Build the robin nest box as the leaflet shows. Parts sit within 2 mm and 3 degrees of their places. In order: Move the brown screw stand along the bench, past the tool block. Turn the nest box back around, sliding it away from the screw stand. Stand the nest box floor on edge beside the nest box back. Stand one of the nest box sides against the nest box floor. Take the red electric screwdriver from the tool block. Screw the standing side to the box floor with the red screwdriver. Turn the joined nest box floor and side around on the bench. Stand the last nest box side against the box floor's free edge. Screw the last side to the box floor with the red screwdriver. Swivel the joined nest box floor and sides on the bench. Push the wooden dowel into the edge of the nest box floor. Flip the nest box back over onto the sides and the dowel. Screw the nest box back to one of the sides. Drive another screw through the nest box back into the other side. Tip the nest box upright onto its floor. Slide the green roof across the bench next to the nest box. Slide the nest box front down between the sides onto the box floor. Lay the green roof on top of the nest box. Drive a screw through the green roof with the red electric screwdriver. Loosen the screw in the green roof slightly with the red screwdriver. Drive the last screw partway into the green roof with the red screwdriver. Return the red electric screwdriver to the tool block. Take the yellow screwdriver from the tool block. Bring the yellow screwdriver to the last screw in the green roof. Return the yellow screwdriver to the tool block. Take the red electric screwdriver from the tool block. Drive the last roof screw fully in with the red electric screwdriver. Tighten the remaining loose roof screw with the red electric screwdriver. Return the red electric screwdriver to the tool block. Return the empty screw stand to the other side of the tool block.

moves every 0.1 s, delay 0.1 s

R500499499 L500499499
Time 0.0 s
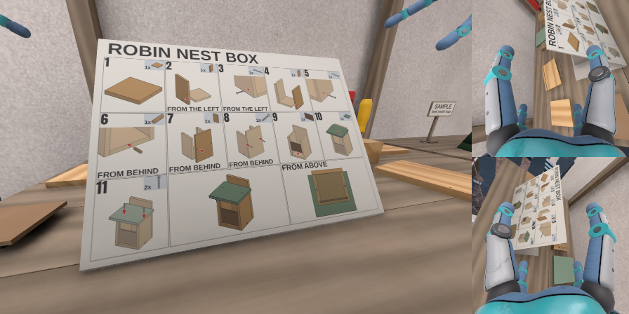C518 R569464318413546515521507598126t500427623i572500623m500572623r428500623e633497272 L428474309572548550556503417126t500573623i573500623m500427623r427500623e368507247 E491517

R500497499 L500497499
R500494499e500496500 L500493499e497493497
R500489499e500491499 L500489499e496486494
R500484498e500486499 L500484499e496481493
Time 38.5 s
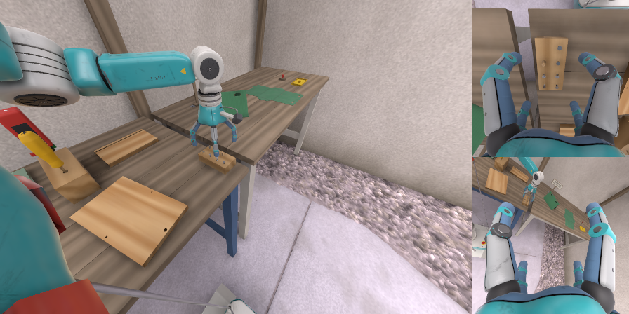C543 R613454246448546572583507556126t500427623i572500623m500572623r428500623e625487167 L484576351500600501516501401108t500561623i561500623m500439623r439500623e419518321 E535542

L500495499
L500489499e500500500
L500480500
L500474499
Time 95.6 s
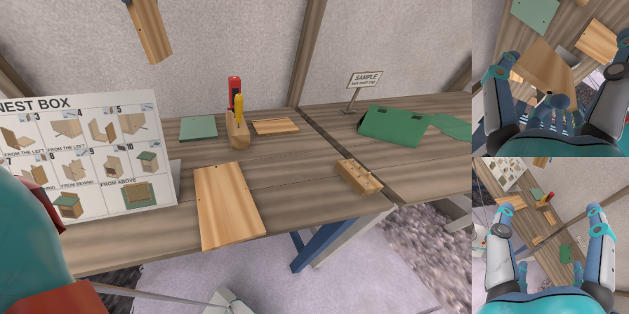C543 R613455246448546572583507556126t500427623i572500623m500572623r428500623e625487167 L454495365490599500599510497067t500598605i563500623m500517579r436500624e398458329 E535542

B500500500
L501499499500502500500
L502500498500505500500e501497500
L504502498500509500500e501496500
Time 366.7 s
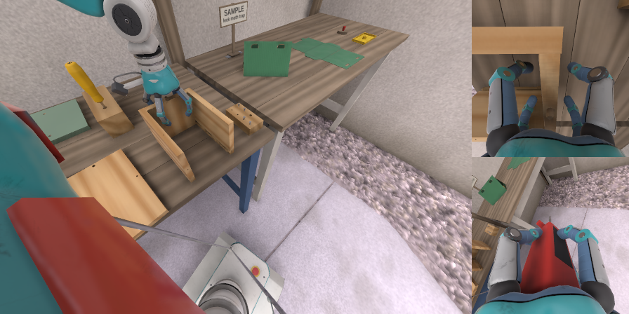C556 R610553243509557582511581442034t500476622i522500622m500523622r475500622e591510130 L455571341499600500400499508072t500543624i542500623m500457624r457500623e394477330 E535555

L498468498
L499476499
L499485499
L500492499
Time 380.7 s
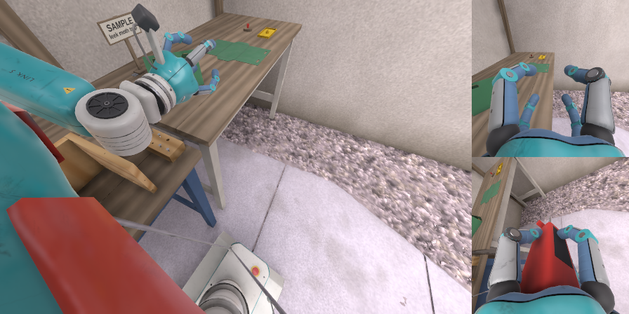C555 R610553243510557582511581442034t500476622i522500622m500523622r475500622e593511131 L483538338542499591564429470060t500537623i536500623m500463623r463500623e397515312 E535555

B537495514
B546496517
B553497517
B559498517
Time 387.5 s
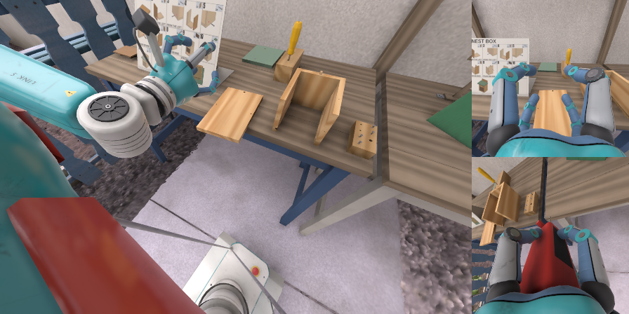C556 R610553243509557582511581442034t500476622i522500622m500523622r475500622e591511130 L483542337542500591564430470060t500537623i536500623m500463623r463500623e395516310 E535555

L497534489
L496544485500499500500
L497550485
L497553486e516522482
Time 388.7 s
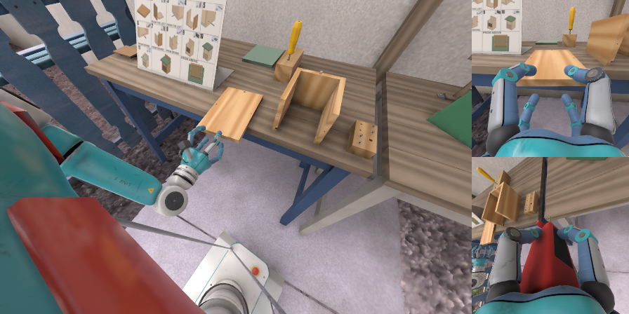C556 R610553243509557582511581442034t500476622i522500622m500523622r475500622e591511130 L483593331541500591564429471060t500537623i536500623m500463623r463500623e416537292 E535555

L500500502
hold
hold
L502499503t500496500i496500500m500504500r504500500
L504500506t500488497i484500496m500517495r517500495
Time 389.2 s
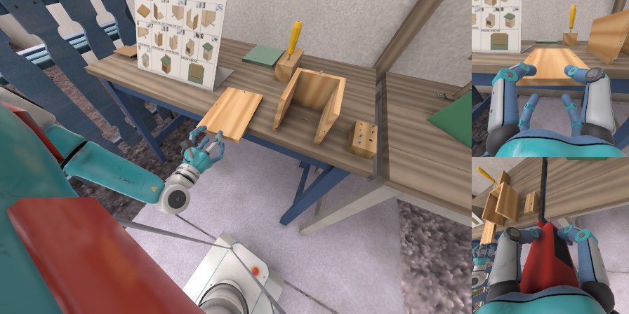C556 R610553243509557582511581442034t500476622i522500622m500523622r475500622e591511130 L483594332541500591565429471059t500536623i536500623m500464623r464500623e417537292 E535555

L507500510t500497500i497500500m500503500r503500500
L508500513t500487496i482500494m500519494r519500494
L509500516t500504502i505500502m500495502r495500502
L509500517
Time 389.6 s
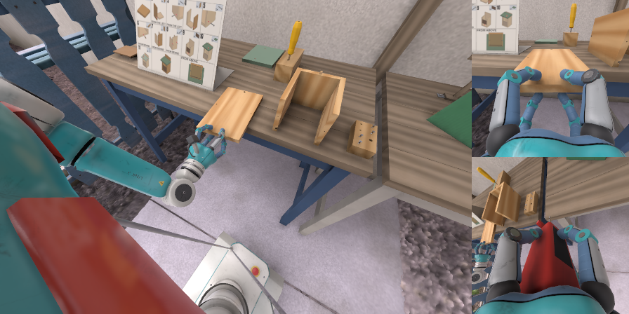C556 R610553243509557582511581442034t500476622i522500622m500523622r475500622e591511130 L487594338541500591564429471035t500526621i523500620m500478620r477500620e420537294 E535555

L507499516t500507502m500490503r490500503
L505499513
L504499509
L502499506
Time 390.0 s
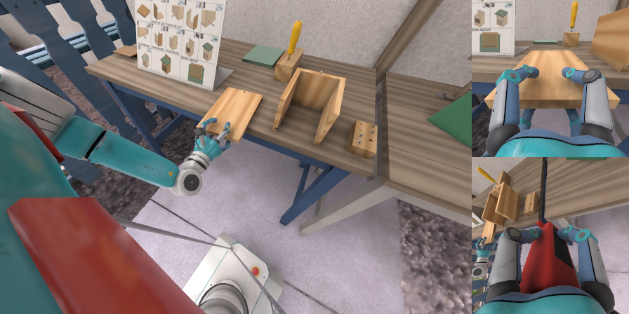C556 R610553243509557582511581442034t500476622i522500622m500523622r475500622e591511130 L490595344541500591565429471051t500532623i532500623m500468623r468500623e423537296 E535555

L501498503
hold
hold
hold
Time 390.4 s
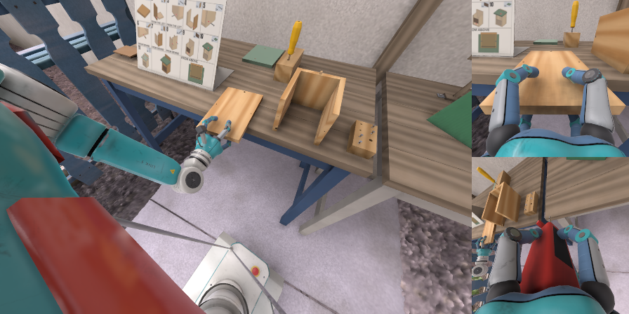C556 R610553243509557582511581442034t500476622i522500622m500523622r475500622e591511130 L490594344541500591565429471051t500532623i532500623m500468623r468500623e424537297 E535555

hold
Lt500496500i496500500m500505500r504500500
Lt500495500i495500500r505500500
Lt500495500i495500500m500505500r505500500
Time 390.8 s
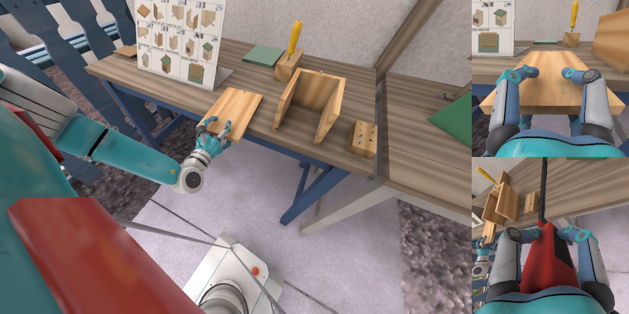C556 R610553243509557582511581442034t500476622i522500622m500523622r475500622e591511130 L490594344541500591565429471045t500530623i530500623m500471623r470500623e424537296 E535555

Lt500495500i495500500m500505500r505500500
Lt500495500i495500500m500505500r505500500
Lt500495500i495500500m500505500r505500500
Lt500495500i495500500m500506500r505500500
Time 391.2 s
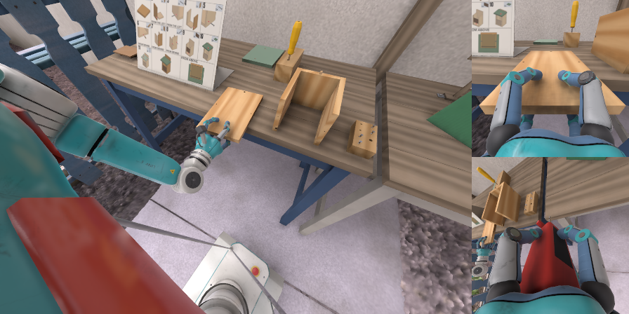C556 R610553243509557582511581442034t500476622i522500622m500523622r475500622e591511130 L490594344541500591565429471034t500523623i524500623m500476623r476500623e424537296 E535555

Lt500495500i495500500m500506500r505500500
Lt500495500i495500500m500506500r505500500
Lt500501500i494500500m500506500r505500500
Li499500500m500506500r506500500
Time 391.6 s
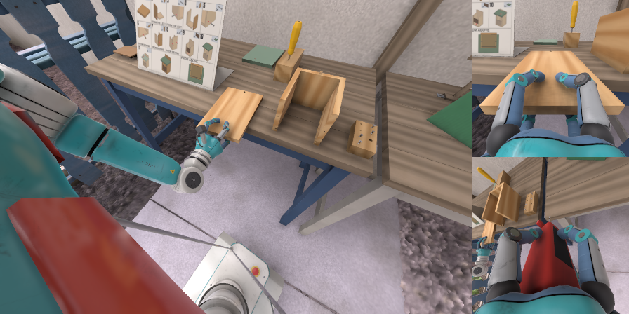C556 R610553243509557582511581442034t500476622i522500622m500523622r475500622e591511130 L490594344541500591564429471024t500520624i520500624m500482624r481500623e424537297 E535555

Lm500501500r506500500
Lr506500500
Lt500490496i484500493m500515492r513500493
L500499500t500473484i462500473m500536472r534500472
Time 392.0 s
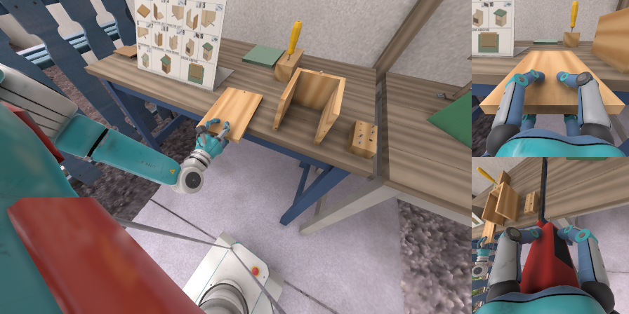C556 R610553243509557582511581442034t500476622i522500622m500523622r475500622e591511130 L490594344541500591565429471023t500521623i520500624m500485623r485500624e423537296 E535555

Lt500463470i452500449m500545449r543500448
Lt500463466i452500442m500545443r543500443
Lt500464467
Lt500465469
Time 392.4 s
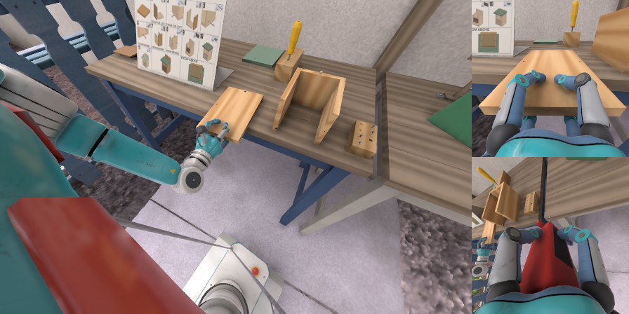C556 R610553243509557582511581442034t500476622i522500622m500523622r475500622e591511130 L490595344541500591565429471017t500517621i518500623m500487622r487500623e424537296 E535555

Lr543500444
hold
hold
hold
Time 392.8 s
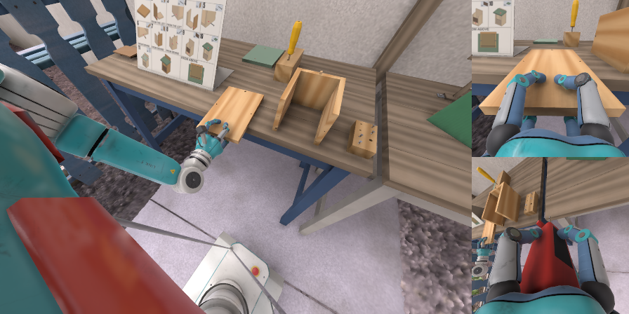C556 R610553243509557582511581442034t500476622i522500622m500523622r475500622e591511130 L490595344541500591565429471017t500517621i518500623m500487622r487500623e424537296 E535555

hold
L500498500
hold
hold
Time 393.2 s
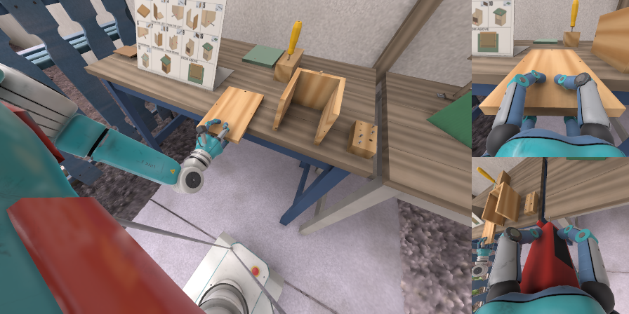C556 R610553243509557582511581442034t500476622i522500622m500523622r475500622e591511130 L490595344541501591565429472017t500517621i518500623m500487622r487500623e424537296 E535555

L500496499
L500493499
L499487500
L499481500
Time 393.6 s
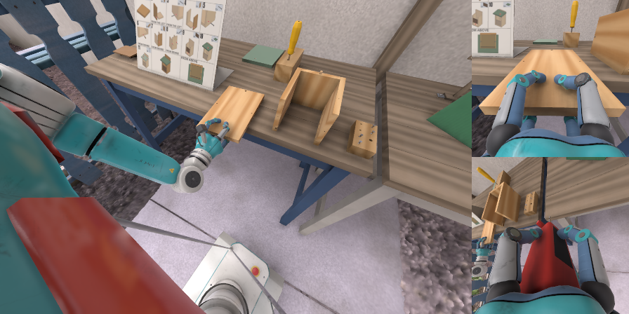C556 R610553243509557582511581442034t500476622i522500622m500523622r475500622e591511130 L490593344541501591565429472017t500517621i518500623m500487622r487500623e423537297 E535555

L499472500
L499464500
L500457500i453500441e479485515
L500453499e480483516
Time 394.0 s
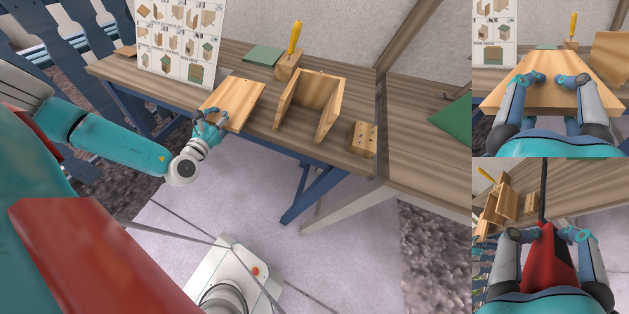C556 R610553243509557582511581442034t500476622i522500622m500523622r475500622e591511130 L490581344541501591565429472017t500517621i518500623m500487622r487500623e415533301 E535555

L500451499
L500452499
L500458499
L500465500
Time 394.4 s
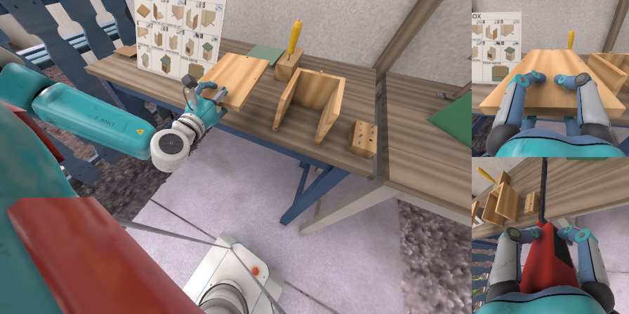C556 R610553243509557582511581442034t500476622i522500622m500523622r475500622e591511130 L490559344541501591565429472017t500517621i518500623m500487622r487500623e405524308 E535555

L500474500
L500483500
L500491499
hold
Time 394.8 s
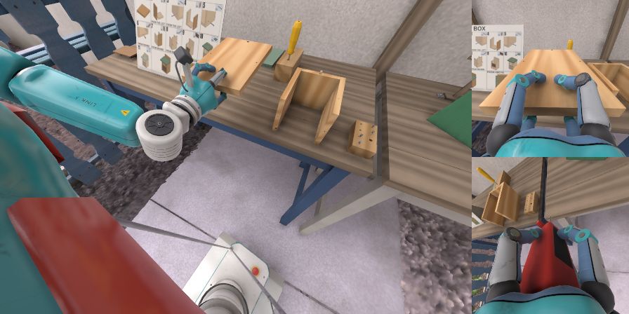C556 R610553243509557582511581442034t500476622i522500622m500523622r475500622e591511130 L490552344541501591565429472017t500517621i518500623m500487622r487500623e404522309 E535555

hold
hold
L500498500498500492500
L500498499495500484500
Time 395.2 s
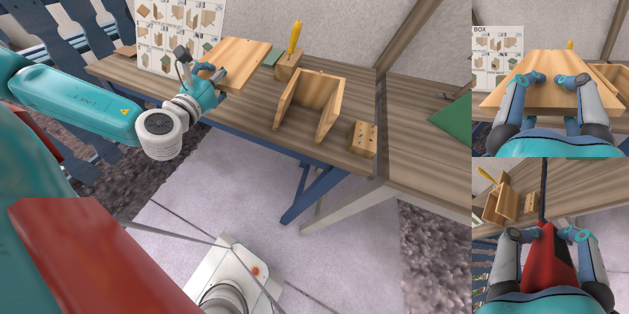C556 R610553243509557582511581442034t500476622i522500622m500523622r475500622e591511130 L490552344541501591564428472017t500517621i518500623m500487622r487500623e403522309 E535555

L499498499491500475500e499503496
L499499499488500468500t500466470i453499440m500545442r543499444
L499498500484500461500
L500498499482500455500
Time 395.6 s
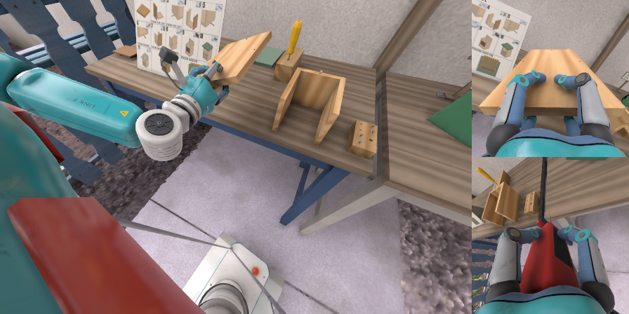C556 R610553243509557582511581442034t500476622i522500622m500523622r475500622e591511130 L490552344540500591523403490017t500517621i518500623m500487622r487500623e402524306 E535555

L500498499481500452500
L500499499481500452500e497506489
L499499500481500452500
L500498499481500452500
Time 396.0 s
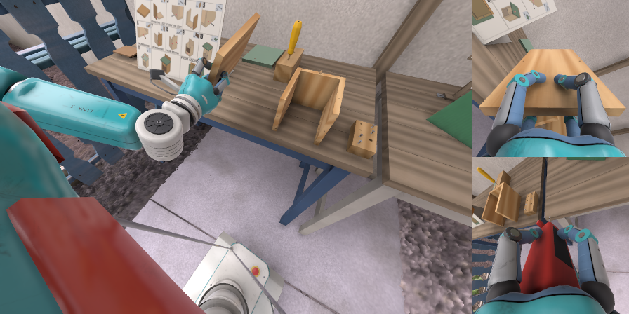C556 R610553243509557582511581442034t500476622i522500622m500523622r475500622e591511130 L490552344540500592456413520017t500517621i518500623m500487622r487500623e401527301 E535555

L499498499481500452500
L499498499480500452500t500466471i453499440r544499444e498505488
L499498499480500452500i453499440r543499443
L500498500481500452500i453499441r544499443
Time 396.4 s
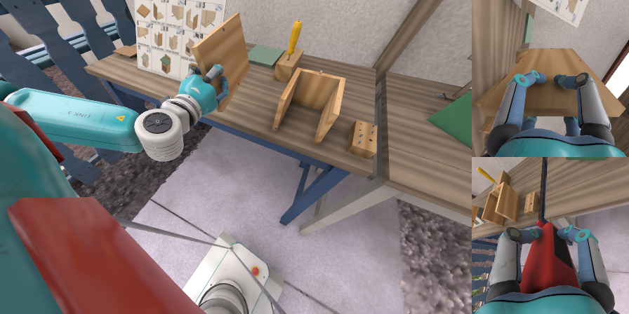C556 R610553243509557582511581442034t500476622i522500622m500523622r475500622e591511130 L490552344540501592412471539017t500517621i518500623m500487622r487500623e400529295 E535555

L500499499481500452500e499506488
L500498499481500453500
L499498499483500457500
L499498500485500463500t500466472i453499441r544499443
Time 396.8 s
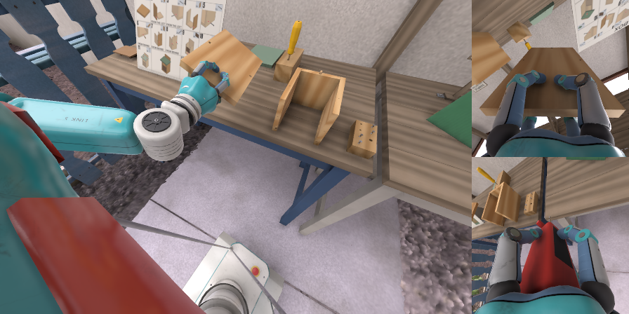C556 R610553243509557582511581442034t500476622i522500622m500523622r475500622e591511130 L490552344540501592417542536017t500517621i518500623m500487622r487500623e399531290 E535555

L500498500489500472500i453499441r544499443
L500498500492500480500i453499440m500545441r544499443e501501497
L500498499496500489500i453499440m500545442r544499443
Li453499440r543499443
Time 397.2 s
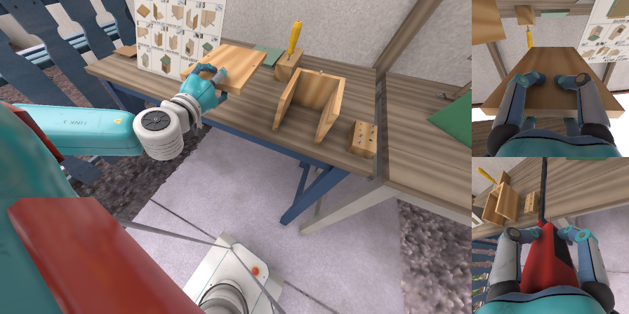C556 R610554243509557582511581442034t500476622i522500622m500523622r475500622e591511130 L490552344541502591434570528017t500517621i518500623m500487622r487500623e399532288 E535555

L499498499501500499500i453499440r543499444
Li453499440r543499444
Li453499440r543499444
L501498499t500467473i453499440r543499445
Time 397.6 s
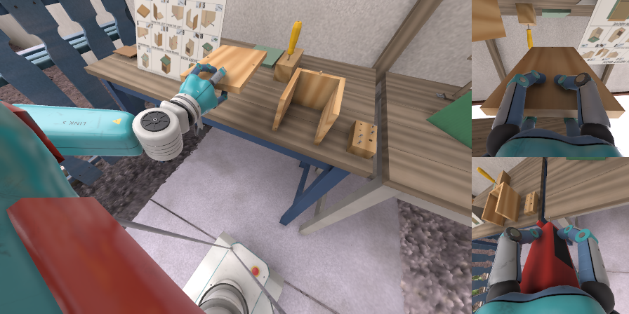C556 R610554243509557582511581442034t500476622i522500622m500523622r475500622e591511130 L490552344541502591435571528017t500517621i518500623m500487622r487500623e399532288 E535555

L504494499i453499440r543499445
L509490497i453499440r543499444
L519487495502501499500i453499440r544499443
L528486492503502499500i453499440r543499444
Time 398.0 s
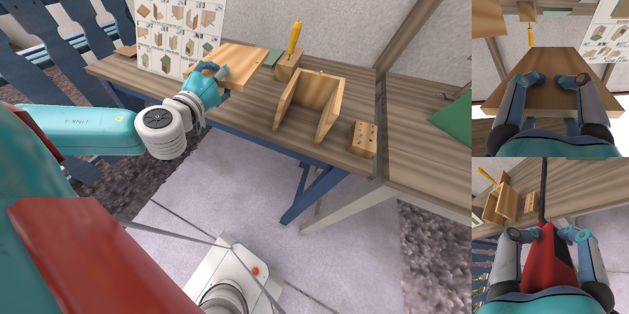C556 R610554243509557582511581442034t500476622i522500622m500523622r475500622e591511130 L494549343541501591435571528017t500517621i518500623m500487622r487500623e402534288 E535555

L538488490503502499500i453499440r543498444e531512504
L545493488502502499500i453499440r543498444e539514503
L550498487502503499500i453499440r543498444e544513500
L551503486503503499500i453499440r543498444e546511498
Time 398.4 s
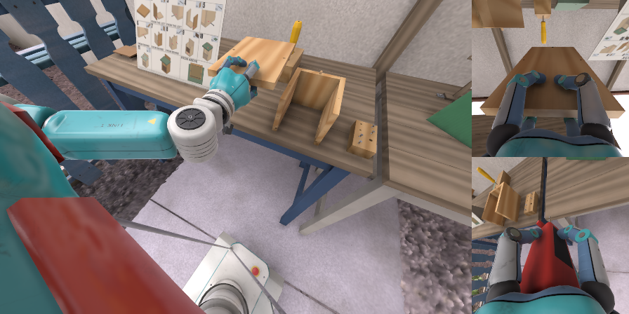C556 R610553243509557582511581442034t500476622i522500622m500523622r475500622e591511130 L513546338544498590437571532017t500517621i518500623m500487622r487500623e417539288 E535555

L551506485503502499500i453499440r543498444e548508498
L549507486503502499500i453499439m500545441r544498443
L546507487503503499500i453499439r544498443
L541508489t500467474i453499439r544498443
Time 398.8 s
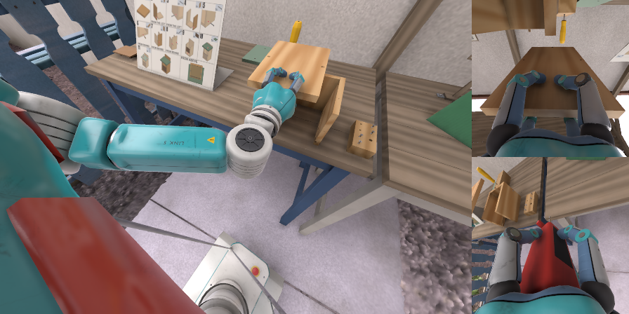C556 R610553243509557582511581442034t500476622i522500622m500523622r475500622e591511130 L532549333546495588439570536017t500517621i518500623m500487622r487500623e433542287 E535555

L531508491501502500500i453499439r544498443
L521507494i453499439r544498443
L510506497i453499439r544498443
L504504498501500499500i453499439r544498443
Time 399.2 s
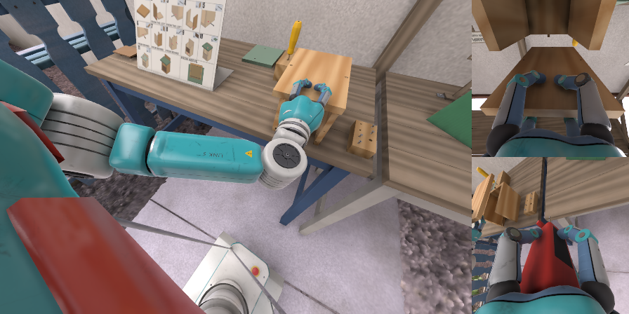C556 R610554243509557582511581442034t500476622i522500622m500523622r475500622e591511130 L544554329548494587439570538017t500517621i518500623m500487622r487500623e448541285 E535555

L500502499i453499439r544498443
Li453499439r544498443
Li453499439r544498443
Lt500468475i453499439r544498443
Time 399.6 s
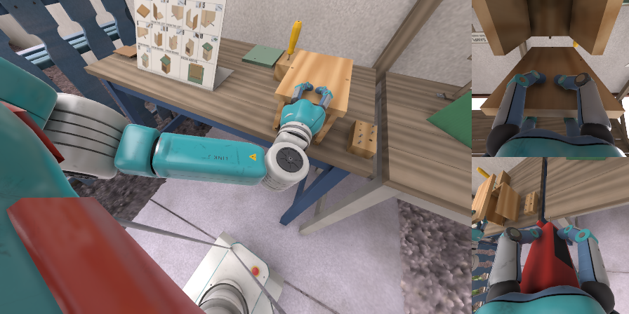C556 R610553243509557582511581442034t500476622i522500622m500523622r475500622e591511130 L545555329548493587440570538017t500517621i518500623m500487622r487500623e448541285 E535555

Li453499439r544498443
Li453499439r544498443
Li453499439r544498443
L499498499i453499439r544498443
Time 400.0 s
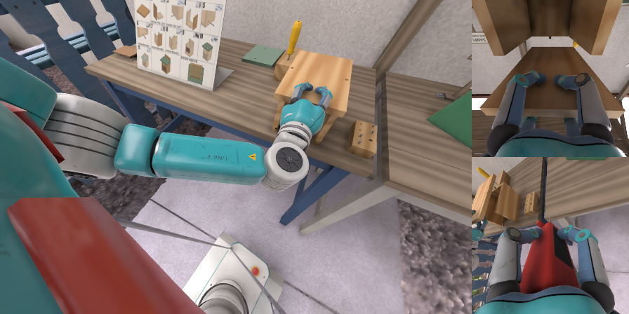C556 R610553243509557582511581442034t500476622i522500622m500523622r475500622e591511130 L545555329548494587440570538017t500517621i518500623m500487622r487500623e448541285 E535555

Li453498439r544498443
Li453498439r544498443
Li453498439r544498443
Li453498439r544498443
L499499499i453498439r544498443
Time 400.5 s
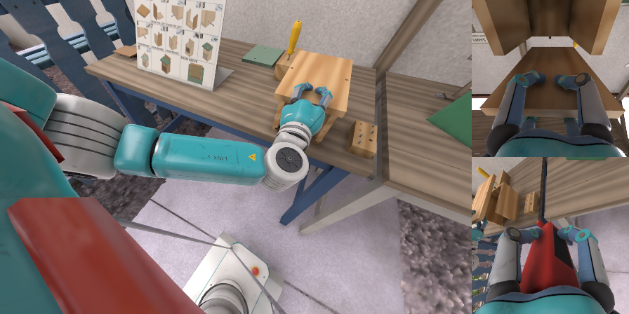C556 R610553243509557582511581442034t500476622i522500622m500523622r475500622e591511130 L544555329548494587440570538017t500517621i518500623m500487622r487500623e448541285 E535555

L499501499i453498439r544498443
L500503499t500468476i453498439r544498443
L501505499501501500500i453498439r544498443
L502506499i453498439r544498443
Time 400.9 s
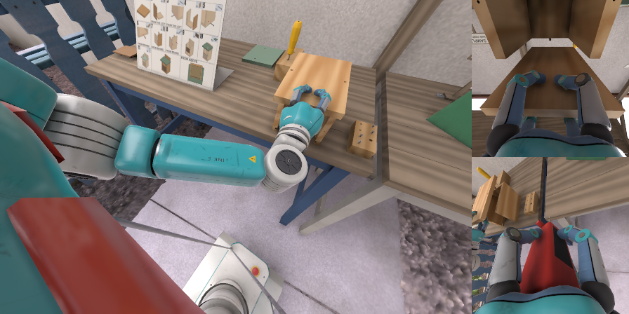C556 R610553243509557582511581442034t500476622i522500622m500523622r475500622e591511130 L545556329548494587440570538017t500517621i518500623m500487622r487500623e448541284 E535555

L502506499i453498439r544498443
L502505498i453498438r544498442
L501503499i453498438r544498442
L500501499i454498438r544498442
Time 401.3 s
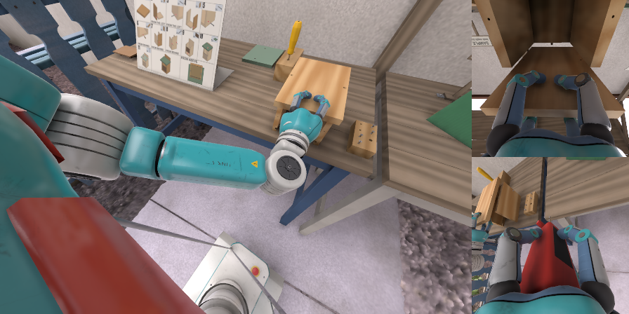C556 R610553243509557582511581442034t500476622i522500622m500523622r475500622e591511130 L546560329549494587440570539017t500517621i518500623m500487622r487500623e450541284 E535555

Li454498438r544498442
Li454498438r544498442
Lt500469476i454498438r544498442
Li454498438r544498442
Li454498438m500544440r544498442
L500498500500501499500i454498438r544498442
Li454498438r544498442
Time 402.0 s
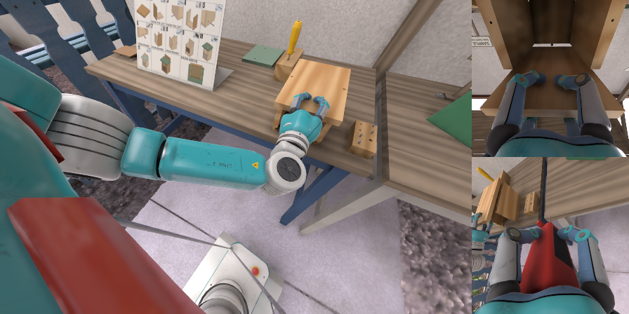C556 R610553243509557582511581442034t500476622i522500622m500523622r475500622e591511130 L546560328549494587440570539017t500517621i518500623m500487622r487500623e450541284 E535555

Lt500469477i454498438r544498442
Li454498438r544498442
L500499500i454498438r544498442
Li454498438r544498442
Li454498438r544498442
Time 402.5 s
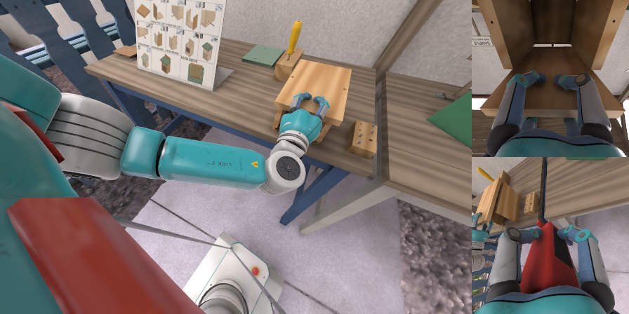C556 R610553243509557582511581442034t500476622i522500622m500523622r475500622e591511130 L546561329550494587440570539017t500517621i518500623m500487622r487500623e450541284 E535555

Li454498438r544498442
Li454498438r544498442
Li454498438r544498442
Li454498438r544498442
L499498499i454498438r544498442
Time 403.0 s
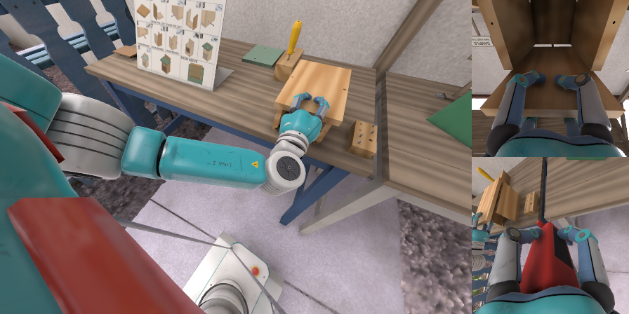C556 R610553243509557582511581442034t500476622i522500622m500523622r475500622e591511130 L546560329550494587440570539017t500517621i518500623m500487622r487500623e450541284 E535555

Lt500469478i454498438r544498443
L499498499501499500500i454498438r544498442
Li454498438r544498442
L500498499i454498438r544498443
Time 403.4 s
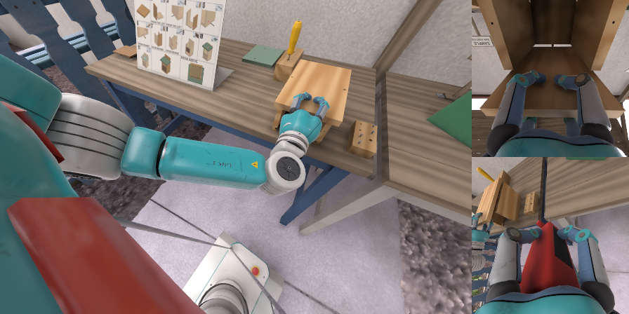C556 R610553243509557582511581442034t500476622i522500622m500523622r475500622e591511130 L546560328549494587440570539017t500517621i518500623m500487622r487500623e451541284 E535555

Li454498438r544498443
Li454498438r544498443
Li454498438r544498442
Li454498438r544498442
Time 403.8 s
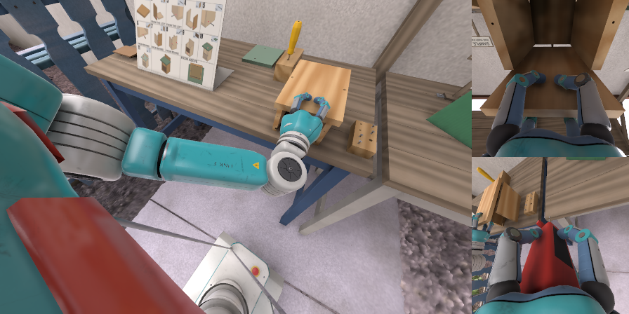C556 R610553243509557582511581442034t500476622i522500622m500523622r475500622e591511130 L546561328549494587440570539017t500517621i518500623m500487622r487500623e451541284 E535555

L499498499i454498438r544498442
Lt500470478i454498438r544498442
Li454498438r544498442
L499499500i454498438r544498442
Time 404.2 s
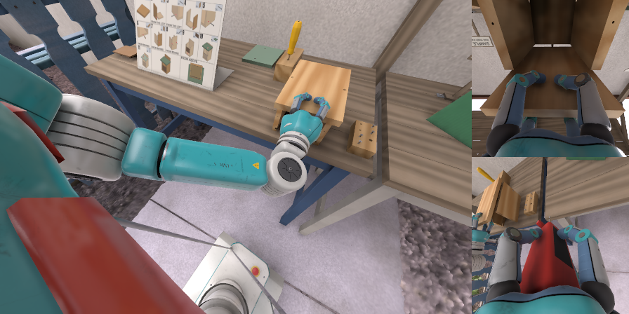C556 R610553243509557582511581442034t500476622i522500622m500523622r475500622e591511130 L546561328549494587440570539017t500517621i518500623m500487622r487500623e451541284 E535555

L499500500500500500500i454498438r544498443
L499500500i454498438r544498443
L499500500500500501500i454498438r544498443
L499500500499500501500i454498438r544497443
